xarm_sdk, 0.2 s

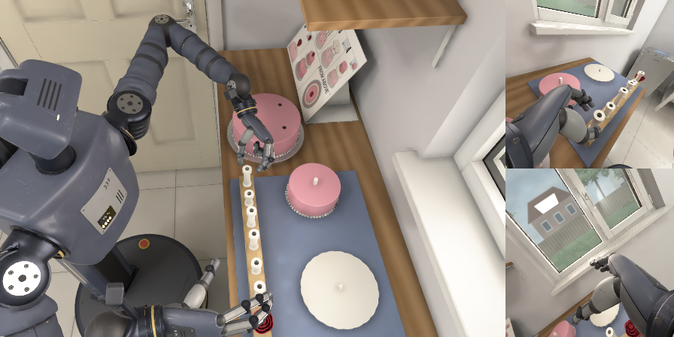R 492 -119 337, 37 91 -21, 92 -32 21, 96, tips 15 -12 123, 21 106 124, 4 106 125, -13 107 122, -28 104 102. L 390 264 132, -7 -73 -69, -100 9 0, 39, tips 15 -20 124, 24 -74 125, 6 -74 125, -10 -40 66, -22 -39 60. Base. Camera 571 -316 980, -16 55 -82, 95 31 2
right.set_servo_cartesian([492.2, -118.6, 337.5, 134.7, -73.0, 114.7])
right.set_gripper_position(850)
right.move_thumb(14.9, -12.1, 123.1)
right.move_index(21.1, 105.6, 124.2)
right.move_middle(3.9, 106.3, 125.3)
right.move_ring(-12.6, 106.7, 121.6)
right.move_little(-28.2, 104.4, 102.2)
left.set_servo_cartesian([390.0, 264.1, 132.1, -179.9, -46.7, -95.5])
left.set_gripper_position(343)
left.move_thumb(15.2, -19.8, 124.5)
left.move_index(23.6, -73.6, 125.5)
left.move_middle(6.0, -73.5, 125.3)
left.move_ring(-9.9, -40.1, 66.0)
left.move_little(-21.5, -39.2, 59.6)
base.move(0.0, 0.0, 0.0)

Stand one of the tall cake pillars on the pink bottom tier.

right.set_servo_cartesian([492.4, -118.6, 337.4, 134.6, -73.0, 114.7])
left.set_servo_cartesian([389.1, 254.4, 122.0, -179.8, -46.7, -95.4])
left.set_gripper_position(257)
left.move_thumb(15.2, -25.8, 124.5)
left.move_index(23.6, -69.4, 125.5)
left.move_middle(6.0, -68.5, 125.3)
left.move_ring(-10.0, -40.1, 66.7)
left.move_little(-21.4, -39.3, 60.1)
base.move(0.1, 0.0, 0.0)
